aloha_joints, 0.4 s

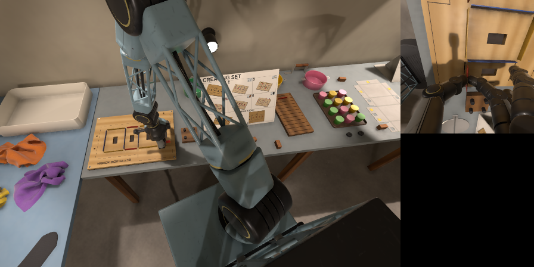R joints -15 40 3 126 -38 16 71, 562 123 66, 6 -12 -99, 95 -29 10, 0, tips 0 -10 175, 30 99 175, 0 9 177, -30 99 175. Torso joints 583. Base. Head -25 56. Camera 4 174 922, 50 -24 -83, -42 -91 0
[-0.265, 0.703, 0.055, 2.194, -0.664, 0.278, 1.246, 0.00, 0.000, -0.010, 0.175, 0.030, 0.099, 0.175, 0.000, 0.009, 0.177, -0.030, 0.099, 0.175, 0.583, 0.000, 0.000, 0.000, -0.437, 0.983]

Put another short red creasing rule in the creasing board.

[-0.324, 0.719, -0.006, 2.213, -0.685, 0.216, 1.289, 0.00, 0.000, 0.000, 0.171, 0.030, 0.099, 0.175, 0.000, -0.007, 0.170, -0.030, 0.099, 0.175, 0.583, 0.000, 0.000, 0.000, -0.437, 0.983]
